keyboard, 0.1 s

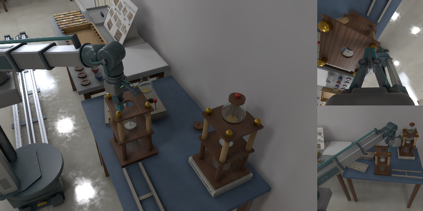R -152 672 745, 1 100 1, -57 1 -82, 0. Camera 1011, 0 67 75, 100 1 0

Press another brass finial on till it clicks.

> f5 s1
